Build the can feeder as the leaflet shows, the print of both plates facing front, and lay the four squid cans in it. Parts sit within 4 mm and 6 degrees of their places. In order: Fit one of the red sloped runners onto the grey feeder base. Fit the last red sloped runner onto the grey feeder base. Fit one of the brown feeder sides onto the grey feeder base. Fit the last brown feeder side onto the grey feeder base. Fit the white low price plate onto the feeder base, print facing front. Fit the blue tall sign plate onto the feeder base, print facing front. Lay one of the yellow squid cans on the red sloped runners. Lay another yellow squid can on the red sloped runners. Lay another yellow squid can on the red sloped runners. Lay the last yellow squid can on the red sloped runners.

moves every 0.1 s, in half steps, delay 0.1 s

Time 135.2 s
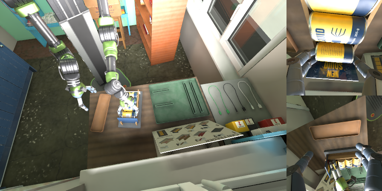C563 R410679334519598492514506599110t500436645i512563647m488563647e354667415 L467707319497591459600501495082t500550645i512451647m488451647e439636426

Lt500488500i500510500m500510500
L500498506t500501500i500500501m500500501
Lt500501500i500499500m500499500
Lt500502500i500498500m500497500
L500488502t500503500i500497500m500497500
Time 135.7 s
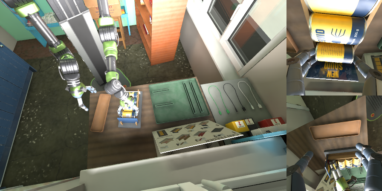C563 R410679334519598492514506599110t500436645i512563647m488563647e354667415 L467707319497591459600501494086t500552645i512449647m488449647e439636426

L500470504t500508500i500492500m500492500
L500438506t500512500i500489500m500489500
L498410514t500509500
L493388532
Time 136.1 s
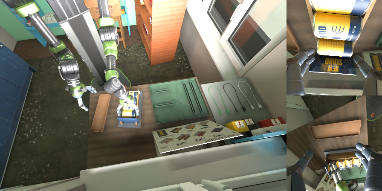C563 R410679333519598492514506599110t500436645i512563647m488563647e354667415 L467702319497591459600501494105t500562645i512440647m488440647e439638428

L488380554
L483374577
L481376591
L481390595
